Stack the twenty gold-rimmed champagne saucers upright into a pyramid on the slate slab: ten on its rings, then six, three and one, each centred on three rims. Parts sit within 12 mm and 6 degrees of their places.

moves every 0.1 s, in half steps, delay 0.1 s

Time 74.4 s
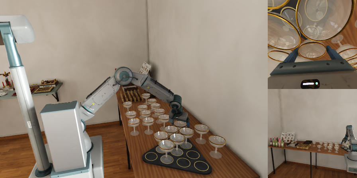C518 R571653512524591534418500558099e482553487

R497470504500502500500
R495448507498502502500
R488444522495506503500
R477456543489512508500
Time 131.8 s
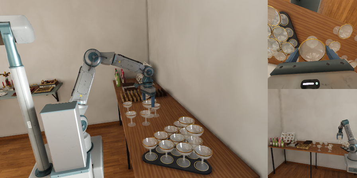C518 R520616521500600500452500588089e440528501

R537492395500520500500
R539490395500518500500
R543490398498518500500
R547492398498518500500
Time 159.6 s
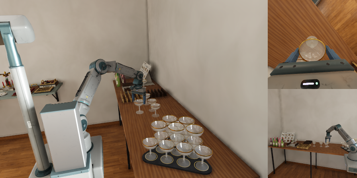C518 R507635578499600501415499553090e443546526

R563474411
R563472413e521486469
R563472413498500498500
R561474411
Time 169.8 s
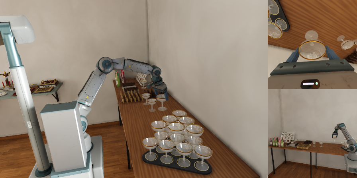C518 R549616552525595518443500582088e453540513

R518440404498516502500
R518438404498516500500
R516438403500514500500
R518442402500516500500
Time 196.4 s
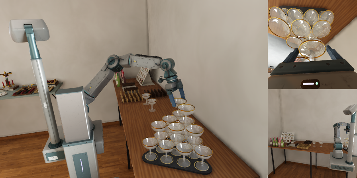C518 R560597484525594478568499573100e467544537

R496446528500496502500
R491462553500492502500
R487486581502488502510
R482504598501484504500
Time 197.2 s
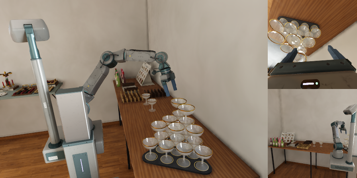C518 R555593514525596484554500584110e457538546

R481542602503478505500
R483544605503476505500
R481542602503476507500
R481542602503476507500
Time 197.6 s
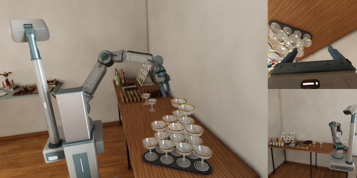C518 R551603538523597491537500593110e451538555

R481542604503474507500
R481542604503474507500
R481542602501474506500
R481542602501474506500
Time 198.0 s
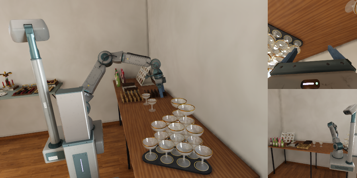C518 R547612560520598496520500598110e449540561

R481542602501474504500
R481542602501476504500
R479542602501476506500
R479544604501476506500
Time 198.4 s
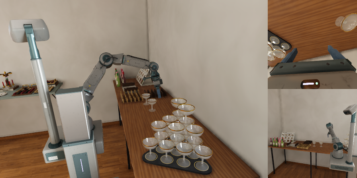C518 R544620579517599499504500600110e449543566

R481542602501476506500
R481542602501478506500e507540542
R481542602501480506500
R481544602499480504500
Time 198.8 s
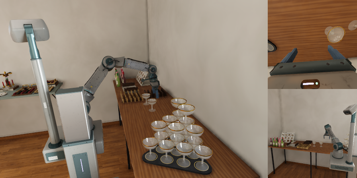C518 R540629600512599502487500599110e450550574

R482542600499482504500
R482544598499484504500
R484546587501486504500
R488546563502490502500
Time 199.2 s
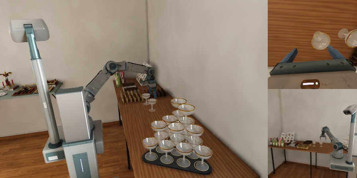C518 R536638621509600502475500597110e453560582

R492538537500494500500
R497528520
R499516508
R500506502
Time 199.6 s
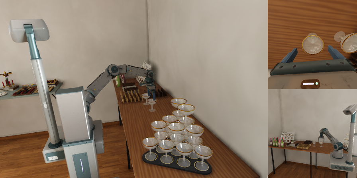C518 R535646629508600503471500596110e454568587

hold
hold
R498516502
R497532504
R497542506
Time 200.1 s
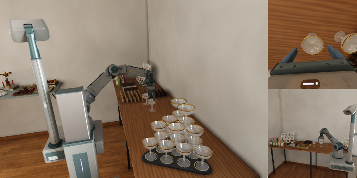C518 R534648629508600503471500596110e454569587

R499540504
R498530502
R500516500502500500473
hold
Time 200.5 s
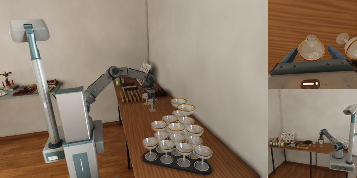C518 R534655630508600503471500596110e455571588

R500500500500500500500
hold
R500500500500500500492
hold
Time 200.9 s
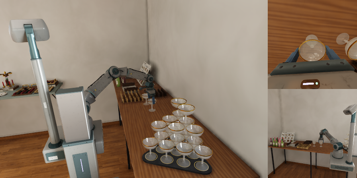C518 R534655630508600503471499596089e455572588

hold
R498490498
R497478493
R495458481
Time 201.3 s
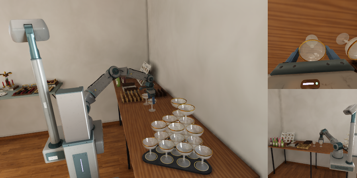C518 R534654630508600503471499596089e455570588

R491442466
R486438439498502500500
R477444415498504500500e462426470
R473452402500506500500
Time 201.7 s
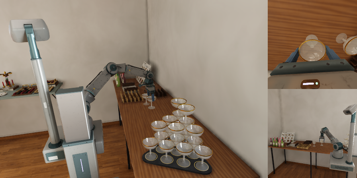C518 R532644620508600503472500596089e449557582

R470456400500506500500
R470458400
R472460400498506502500
R474460399498506502500
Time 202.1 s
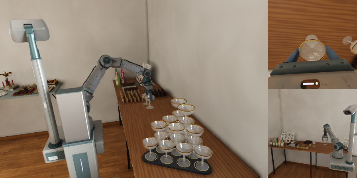C518 R525635599508600503475499597089e441543572

R474458397500506500500
R476458397500506500500
R478458397500508500500
R482460398498508500500
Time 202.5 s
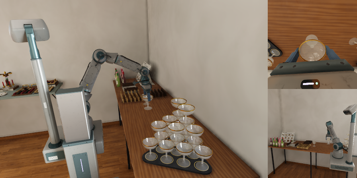C518 R520626578508600503480499598089e435532560

R487460395498508500500
R489460395500506502500
R495460396500506502500
R499460394500508500500
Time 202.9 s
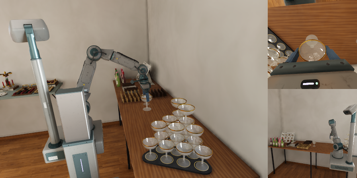C518 R517618556508600502485499599089e431525548

R503460395498508500500
R507460394498508500500
R513460395500506500500
R519460396500506500500
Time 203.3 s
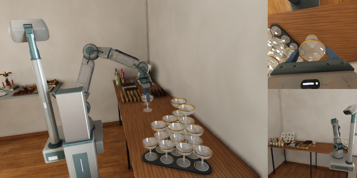C518 R518610534508600501490499600089e430523540

R522460398500506500500
R526460399498508500500
R530460400500508500500
R534462400500506500500e552520490
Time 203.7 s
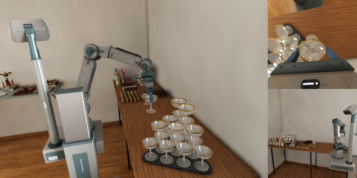C518 R523602512508600501495499600089e437524536

R538462403500506500500
R542462403498506500500
R542462403
R544464404500504500500
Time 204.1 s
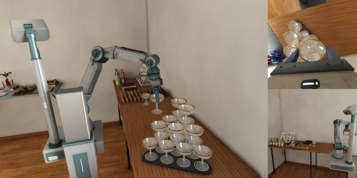C518 R531593492508600501499500600089e450530531

R543468408500506498500
R537482419
R528498438500502500500
R519506460500502500500
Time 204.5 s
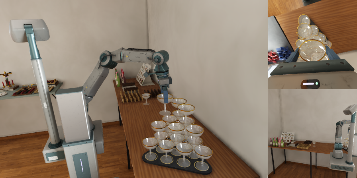C518 R539588474508600501502499600089e462538521

R509510479
hold
hold
hold
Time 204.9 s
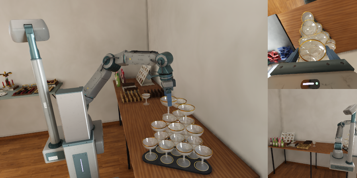C518 R541590470508600501503499600089e464539519

hold
hold
R500508502
R498520502502500500500
R498532502
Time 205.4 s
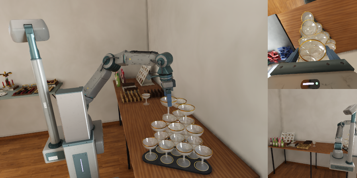C518 R541591470508600501503499600089e464539520

R500536500
R500534502
R500526502
R498518500
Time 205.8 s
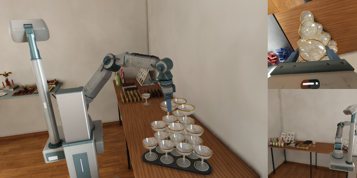C518 R541598470508600501503498600089e464540521

R500510500
R500504500
hold
hold
R500500500500500500511
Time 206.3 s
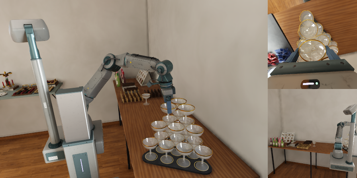C518 R541600470508600501503498600089e465540521

hold
hold
hold
R500494500
R500486500
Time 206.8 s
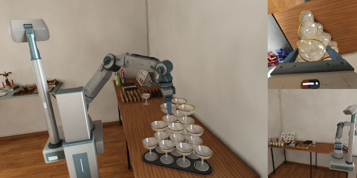C518 R541600470508600501503498600100e465540521

R497468504
R496448510498500500500
R498444528498498498500
R495458558498496498500
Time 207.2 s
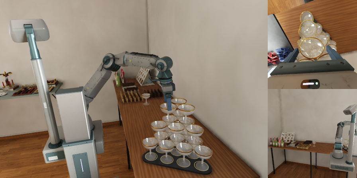C518 R540592471509600501503499600100e462538521

R494478586498494498510
R493492604501492496500e457474556
R492504612501490496500
R490514614501490496500
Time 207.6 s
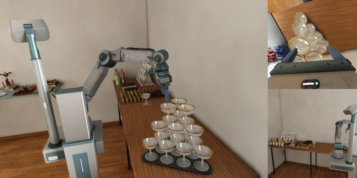C518 R539588490511599501498499600110e454532532

R490522612501490496500
R490526610501490494500
R492530610501488494500
R491532608501488494500
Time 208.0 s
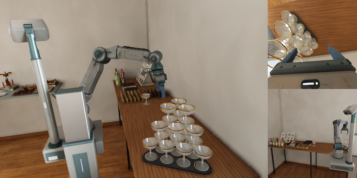C518 R538592510514599502491499600110e446529538

R491532608501488494500
R490532610501488494500
R490532610501488494500
R493532608503488494500
